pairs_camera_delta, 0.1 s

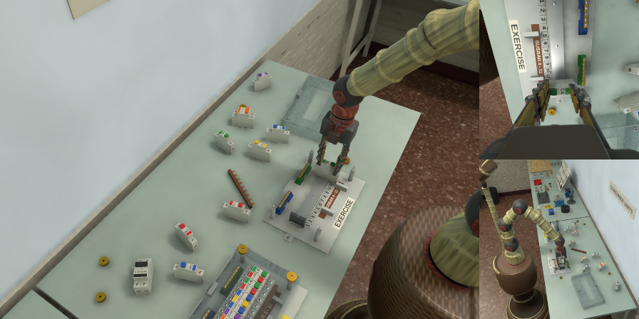R 275 11 1200, -1 67 74, -84 -41 35, 43. Base. Camera 975, 0 -67 -74

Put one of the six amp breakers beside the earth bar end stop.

position x=+2 y=+17 z=+14 rotation rx=+0.3 ry=+0.0 rz=+0.1 grip=-10 | base forward=+0 left=+0 turn_left=+0.0
